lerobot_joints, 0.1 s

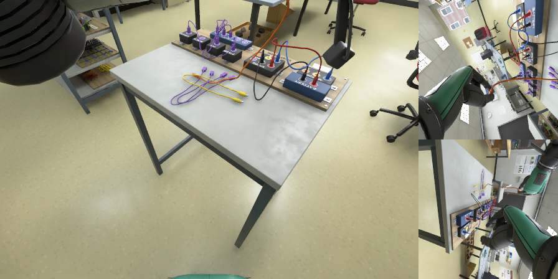R joints 93 100 -69 108 124 -50 -97, 518 -419 223, 76 -14 -64, 18 98 -1, 13, tips 15 27 124, 15 67 125, 6 43 74, -10 40 66, -21 39 59. L joints 116 -4 -87 79 31 -81 4, 608 -140 310, 80 52 -31, -55 84 1, 0, tips 14 -36 125, 16 -57 126, 6 -45 64, -10 -43 57, -22 -42 51. Torso joints 198. Base. Head 0 40. Camera 162 0 400, 64 0 -77, 0 -100 0
{"right_j1.pos": 92.9, "right_j2.pos": 99.9, "right_j3.pos": -68.9, "right_j4.pos": 107.6, "right_j5.pos": 124.0, "right_j6.pos": -49.8, "right_j7.pos": -96.9, "right_grip.pos": 14, "right_thumb_x.pos": 15.2, "right_thumb_y.pos": 26.9, "right_thumb_z.pos": 124.4, "right_index_x.pos": 15.0, "right_index_y.pos": 66.5, "right_index_z.pos": 125.2, "right_middle_x.pos": 6.1, "right_middle_y.pos": 43.5, "right_middle_z.pos": 74.2, "right_ring_x.pos": -9.9, "right_ring_y.pos": 40.3, "right_ring_z.pos": 66.1, "right_little_x.pos": -21.4, "right_little_y.pos": 38.5, "right_little_z.pos": 59.2, "left_j1.pos": 116.3, "left_j2.pos": -4.1, "left_j3.pos": -87.5, "left_j4.pos": 79.4, "left_j5.pos": 30.7, "left_j6.pos": -80.7, "left_j7.pos": 3.8, "left_grip.pos": 0, "left_thumb_x.pos": 13.8, "left_thumb_y.pos": -35.6, "left_thumb_z.pos": 124.9, "left_index_x.pos": 16.0, "left_index_y.pos": -57.1, "left_index_z.pos": 126.4, "left_middle_x.pos": 6.2, "left_middle_y.pos": -44.9, "left_middle_z.pos": 64.0, "left_ring_x.pos": -9.9, "left_ring_y.pos": -42.8, "left_ring_z.pos": 56.7, "left_little_x.pos": -21.9, "left_little_y.pos": -41.8, "left_little_z.pos": 51.1, "t1.pos": 198.5, "forward.pos": 0.0, "left.pos": 0.0, "turn_left.pos": 0.0, "pan.pos": 0.0, "tilt.pos": 39.9}

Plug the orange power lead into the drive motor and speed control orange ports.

{"right_j1.pos": 92.8, "right_j2.pos": 99.9, "right_j3.pos": -69.0, "right_j4.pos": 107.6, "right_j5.pos": 124.0, "right_j6.pos": -49.7, "right_j7.pos": -97.0, "right_grip.pos": 14, "right_thumb_x.pos": 15.0, "right_thumb_y.pos": 26.4, "right_thumb_z.pos": 124.1, "right_index_x.pos": 14.7, "right_index_y.pos": 66.6, "right_index_z.pos": 125.2, "right_middle_x.pos": 5.7, "right_middle_y.pos": 43.6, "right_middle_z.pos": 73.6, "right_ring_x.pos": -10.2, "right_ring_y.pos": 40.5, "right_ring_z.pos": 65.3, "right_little_x.pos": -21.0, "right_little_y.pos": 38.6, "right_little_z.pos": 59.0, "left_j1.pos": 118.7, "left_j2.pos": -4.1, "left_j3.pos": -86.5, "left_j4.pos": 78.3, "left_j5.pos": 32.7, "left_j6.pos": -77.3, "left_j7.pos": 0.9, "left_grip.pos": 0, "left_thumb_x.pos": 14.7, "left_thumb_y.pos": -45.7, "left_thumb_z.pos": 121.9, "left_index_x.pos": 18.0, "left_index_y.pos": -45.7, "left_index_z.pos": 122.9, "left_middle_x.pos": 6.1, "left_middle_y.pos": -44.8, "left_middle_z.pos": 64.0, "left_ring_x.pos": -10.0, "left_ring_y.pos": -42.9, "left_ring_z.pos": 56.9, "left_little_x.pos": -21.4, "left_little_y.pos": -41.5, "left_little_z.pos": 51.3, "t1.pos": 199.2, "forward.pos": 0.1, "left.pos": 0.1, "turn_left.pos": 0.0, "pan.pos": 0.2, "tilt.pos": 39.8}
